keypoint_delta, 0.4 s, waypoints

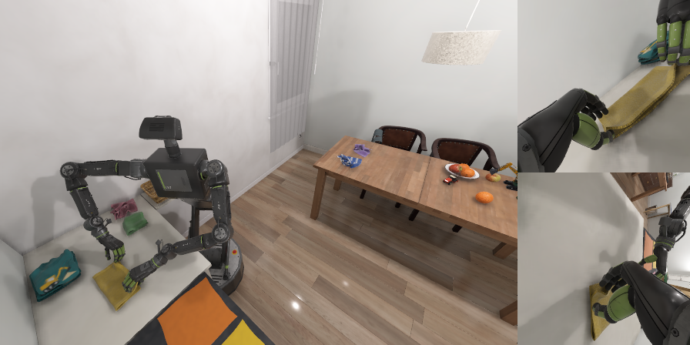R -831 975 598, -18 85 -49, 97 23 4, 34, tips 15 22 124, 21 71 125, 4 72 125, -13 72 121, -28 74 110. L -648 976 459, -46 82 -34, 65 57 50, 32, tips 15 -23 125, 21 -70 125, 4 -71 125, -13 -71 122, -28 -72 109. Base. Camera 1774, -2 58 81, 100 4 0

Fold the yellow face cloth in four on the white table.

R500469523487505514510508510t500493500i500507500m500506500r500507500l500507500 L535489520505503503497497497t500503500i500497500m500497500r500497500l501496500 B500500500
